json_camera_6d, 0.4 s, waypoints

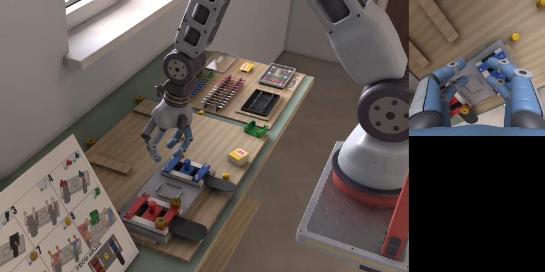R -98 34 1359, -22 77 60, 84 -16 52, 35, tips 18 -25 146, 18 25 147, -18 25 147, -18 -25 147. Camera 899, 6 -83 -56
{"arm": {"position": [-0.098, 0.034, 1.359], "rotation": [-0.492, -0.619, 0.612, 0.842, -0.159, 0.515], "gripper": 0.035, "thumb": [0.018, -0.025, 0.146], "index": [0.018, 0.025, 0.147], "middle": [-0.018, 0.025, 0.147], "ring": [-0.018, -0.025, 0.147]}}

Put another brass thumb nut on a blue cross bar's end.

{"arm": {"position": [-0.135, -0.048, 1.478], "rotation": [-0.504, -0.727, 0.465, 0.798, -0.186, 0.574], "gripper": 0.035, "thumb": [0.018, -0.026, 0.146], "index": [0.018, 0.026, 0.147], "middle": [-0.018, 0.025, 0.147], "ring": [-0.018, -0.025, 0.147]}}
